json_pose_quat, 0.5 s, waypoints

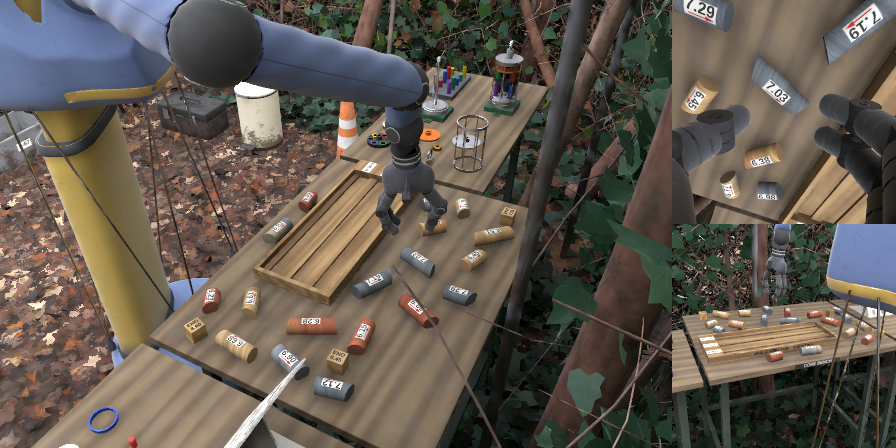R 743 -370 153, 11 9 -99, -98 20 -9, 56, tips 0 -40 176, 15 39 178, -15 38 178. Base. Camera 606 -1409 953, -3 79 -61, 100 1 -4
{"arm": {"position": [0.743, -0.370, 0.153], "rotation": [0.073, -0.633, 0.770, 0.001], "gripper": 0.056, "thumb": [0.000, -0.040, 0.176], "index": [0.015, 0.039, 0.178], "middle": [-0.015, 0.038, 0.178]}, "base": [0.000, 0.000, 0.000]}

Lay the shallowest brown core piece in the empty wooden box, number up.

{"arm": {"position": [0.781, -0.397, 0.124], "rotation": [0.131, -0.168, 0.977, -0.009], "middle": [-0.015, 0.039, 0.178]}}
